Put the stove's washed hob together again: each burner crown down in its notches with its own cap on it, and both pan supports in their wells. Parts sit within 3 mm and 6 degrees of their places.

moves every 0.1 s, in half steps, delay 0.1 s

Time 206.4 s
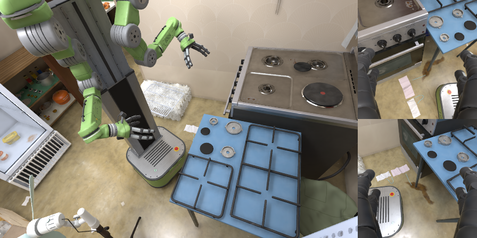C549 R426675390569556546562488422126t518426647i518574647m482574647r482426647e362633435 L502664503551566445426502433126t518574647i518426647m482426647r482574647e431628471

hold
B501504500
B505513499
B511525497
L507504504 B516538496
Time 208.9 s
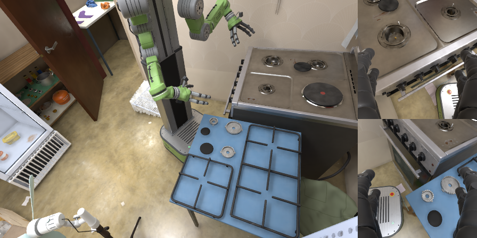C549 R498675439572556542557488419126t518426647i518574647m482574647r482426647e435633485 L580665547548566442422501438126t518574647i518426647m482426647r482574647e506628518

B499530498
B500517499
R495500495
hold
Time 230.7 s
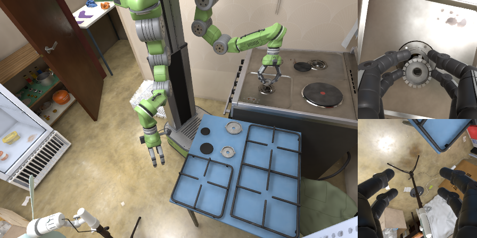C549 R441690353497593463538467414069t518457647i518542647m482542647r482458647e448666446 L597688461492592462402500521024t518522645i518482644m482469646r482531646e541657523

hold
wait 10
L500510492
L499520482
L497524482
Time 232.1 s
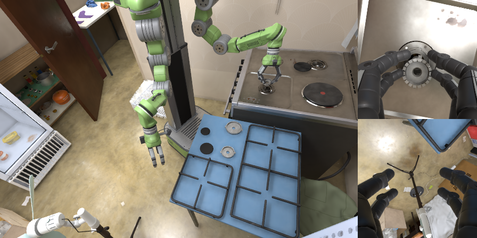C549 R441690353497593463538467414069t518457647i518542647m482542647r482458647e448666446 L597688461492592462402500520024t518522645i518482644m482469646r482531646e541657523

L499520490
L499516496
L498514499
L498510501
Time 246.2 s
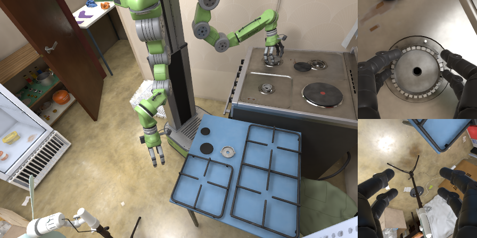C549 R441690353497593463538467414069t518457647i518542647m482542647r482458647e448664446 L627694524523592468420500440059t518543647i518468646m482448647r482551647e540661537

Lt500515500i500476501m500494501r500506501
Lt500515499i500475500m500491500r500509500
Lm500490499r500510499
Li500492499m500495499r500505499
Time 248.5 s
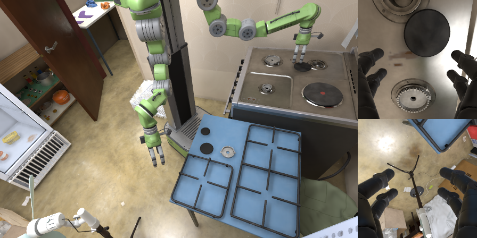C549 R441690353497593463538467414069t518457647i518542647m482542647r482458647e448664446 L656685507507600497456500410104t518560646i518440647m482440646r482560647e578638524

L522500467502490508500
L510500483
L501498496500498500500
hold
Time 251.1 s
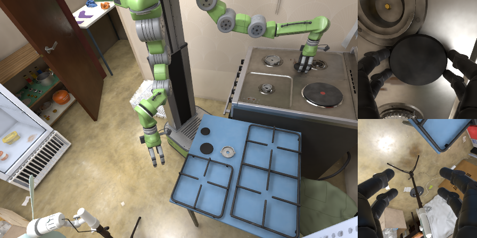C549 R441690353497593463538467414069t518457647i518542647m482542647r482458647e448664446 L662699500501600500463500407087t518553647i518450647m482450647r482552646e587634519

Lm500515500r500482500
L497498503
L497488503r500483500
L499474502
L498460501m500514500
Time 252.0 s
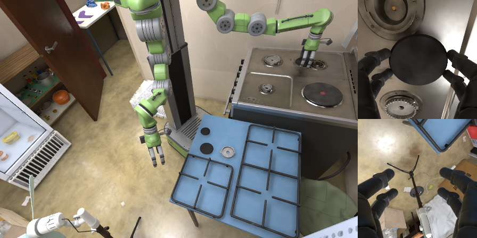C549 R441690353497593463538467414069t518457647i518542647m482542647r482458647e448664446 L662688500501600500463500407085t519553647i518451647m482451647r482552646e586631519

hold
L498498501
hold
Re499498498 L488494510499500498500e491518505
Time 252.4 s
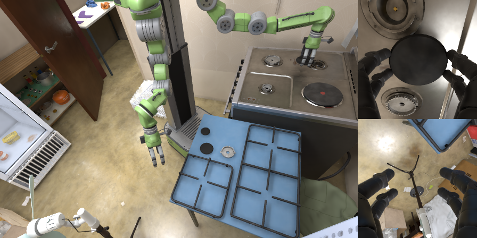C549 R441690353497593463538467414069t518457647i518542647m482542647r482458647e448664446 L662687500500600500463500407085t519553647i518451647m482451647r482552646e587630519

Re501506496 L471492523499500496500e491516505
Re501504496 L449488540498500492500e443548525
L428484554497500490500e422558533
L414486562
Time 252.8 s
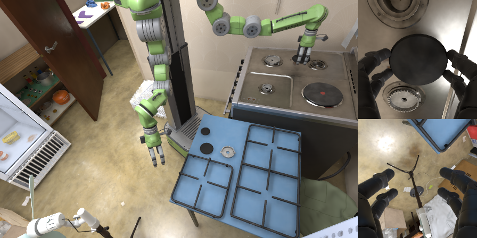C549 R441690353497593463538467414069t518457647i518542647m482542647r482458647e448665446 L656685505505600499463501407085t519553647i518451647m482451647r482552646e581635522

L409488566499498498500
L412496563
L419500559501500504500
L431504551502500508500
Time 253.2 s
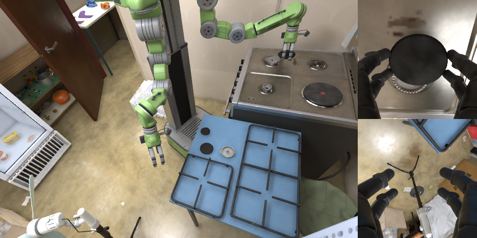C549 R441690353497593463538467414069t518457647i518542647m482542647r482458647e448664446 L640684516508600498463501407085t519553647i518451647m482451647r482552646e562644529

L441508542503500512500
L455512532503500512500
L467514524501500510500
L480510516
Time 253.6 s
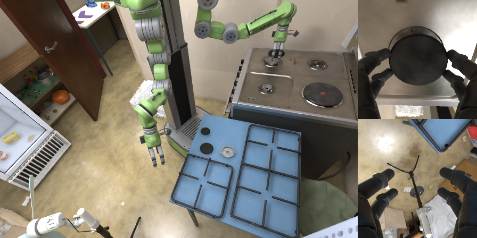C549 R441690353497593463538467414069t518457647i518542647m482542647r482458647e448664446 L627685525502600500463500407085t519553647i518451647m482451647r482552646e553645532

hold
L497500503
hold
hold
hold
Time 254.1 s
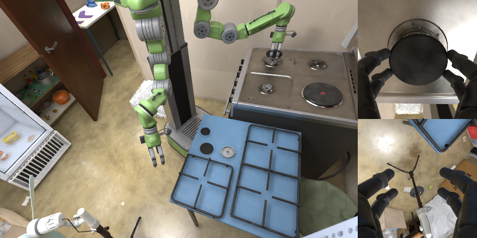C549 R441690353497593463538467414069t518457647i518542647m482542647r482458647e448664446 L625687527500600500463500407085t519553647i518451647m482451647r482552646e551645533

L499514502
L499528502502500499500
L499532502
L498524501
L498520501
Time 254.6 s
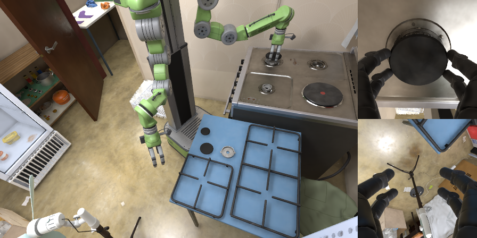C549 R441690353497593463538467414069t518457647i518542647m482542647r482458647e448664446 L625691527500600501463500407085t519553647i518451647m482451647r482552646e551648533

L498516501
L498510501
L498504501
hold
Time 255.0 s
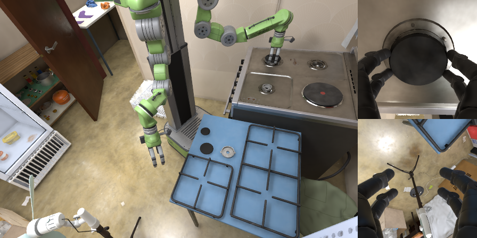C549 R441690353497593463538467414069t518457647i518542647m482542647r482458647e448664446 L625695527500600500463500407085t519553647i518451647m482451647r482552646e550650533

hold
L499500502t500495500i500510500m500510500r500487500
Lt500498500i500503500m500503500r500496500
Lt500501500i500499500m500499500r500501500
Lt500501500i500499500m500499500r500501500
Lt500502500i500498500m500498500r500501500
Lt500502500i500498500m500498500r500502500
Lt500505500i500493500m500493500r500505500
Lt500505500i500492500m500492500r500506501
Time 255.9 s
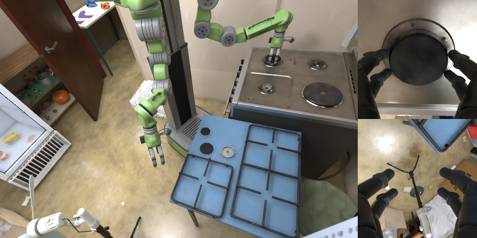C549 R441690353497593463538467414069t518457647i518542647m482542647r482458647e448664446 L625696527500600500463500407091t519556647i518448647m482448647r482555646e550650533

Lm500494500r500504501
hold
Lr500499500
hold
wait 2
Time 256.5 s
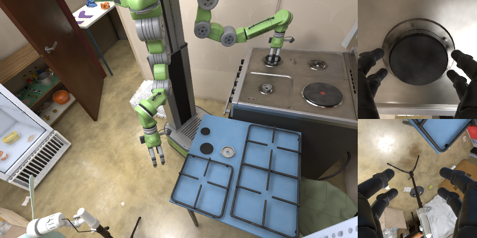C549 R441690353497593463538467414069t518457647i518542647m482542647r482458647e448664446 L625696527500600500463500407103t519560647i518441647m482441647r482560647e550650533

L500478494499502498500
L503458482499504496500t500497500i500503500m500503500r500497500
L510450454499510488500t500491500i500508500m500508500r500492500
L512460426497514482500t500488500i500512500m500512500r500488500
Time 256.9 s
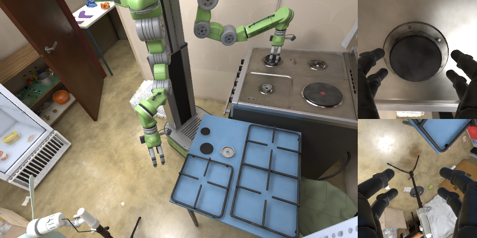C549 R441690353497593463538467414069t518457647i518542647m482542647r482458647e448664446 L626690525502600500461501408100t519558647i518442647m482442647r482558647e550648533

L508468404494518479500i500512500m500512500r500488500
L503474395494520479500t500494500i500512500m500512500r500488500
L493482390492522479500t500496500i500505500m500505500r500495500
Re500498500 L487488389491522482500t500495500i500505500m500505500r500495500e483522478
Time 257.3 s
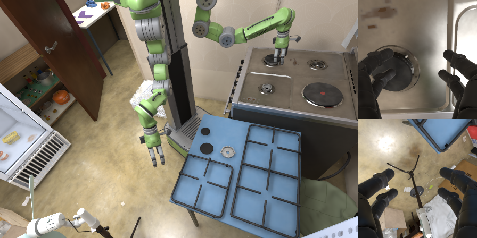C549 R441690353497593463538467414069t518457647i518542647m482542647r482458647e448664446 L628684504517599496450505414074t519547647i518457647m482457647r482543647e548648528

L477494392489520484500t500498500i500501500m500501500r500499500
L472494394489520484500t500501500i500508500m500508500r500492500
L464496396490522488500t500499500i500501500m500502500r500498500
L456496398491522490500i500502500m500502500r500498500
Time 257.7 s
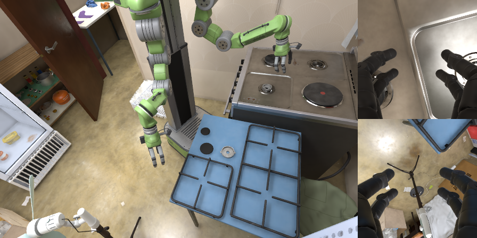C549 R441690353497593463538467414069t518457647i518542647m482542647r482458647e448664446 L623683482527595487439506421067t519545647i518461647m482461647r482539647e545652524

L451496400490522493500t500493499i500506499m500506499r500494499
L445498403490522495500t500497500i500499500m500498500r500502500
L440502407491522496500i500497500m500497500
L435502410491520496500
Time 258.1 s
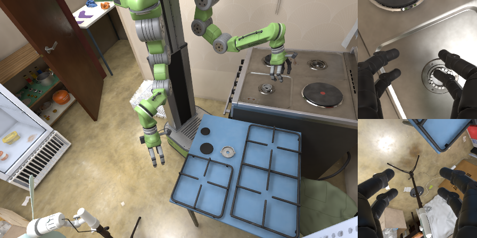C549 R441690353497593463538467414069t518457647i518542647m482542647r482458647e448664446 L613682461529593477427506431060t519540647i518463646m482463646r482537646e541653520

Re500498500 L430504414493520498500e485510484
L426504417494520500500e488508480
L423504420495522504500e490504480
L420504425497522503500
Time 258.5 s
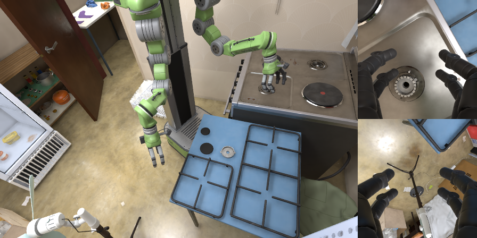C549 R441690353497593463538467414069t518457647i518542647m482542647r482458647e448664446 L598683443526592470419504442064t519540647i518460646m482460646r482540647e537655517

L415504429499522502500
L412502432499520504500
L409502437500520506500
L406504442502520506500
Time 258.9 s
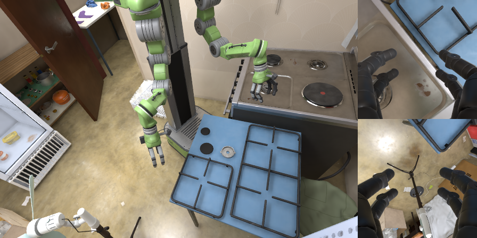C549 R441690353497593463538467414069t518457647i518542647m482542647r482458647e448664446 L581684428519592466411502455064t519540647i518460646m482460646r482540647e534654513

L404510446504520505500
L401514451506520507500
L399524458508520506500
L400530464508520506500
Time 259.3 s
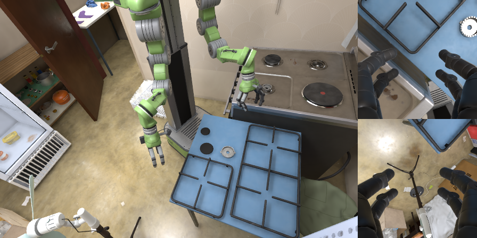C549 R441690353497593463538467414069t518457647i518542647m482542647r482458647e448664446 L560687417511594468405500467064t519540647i518460646m482460646r482540647e531653507

L401540472508518506500
L402544476510518507500
L402548484512518507500
L401548489514518504500
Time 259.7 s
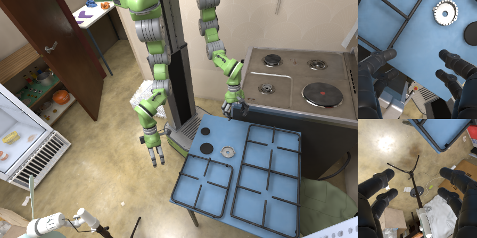C549 R441690353497593463538467414069t518457647i518542647m482542647r482458647e448664446 L540695411504597474402499480064t519540647i518460646m482460646r482540647e527652502

L399550496516518504500
L400548499518518503500
L407546508517516501500
L414542512517514501500
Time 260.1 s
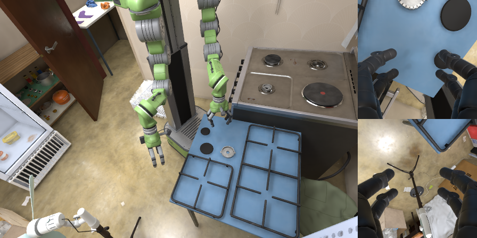C549 R441690353497593463538467414069t518457647i518542647m482542647r482458647e448664446 L519706410500599486400499492064t519540647i518460646m482460646r482540647e521651496

L425536515515514500500
L436530516513512501500
L451526516511508501500
L462518513508506500500
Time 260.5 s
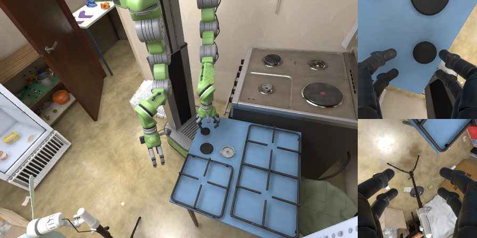C549 R441690353497593463538467414069t518457647i518542647m482542647r482458647e448664447 L504713413500600497400500501064t519540647i518460646m482460646r482540647e516650492

L479510508
L493502504502502499500
hold
hold
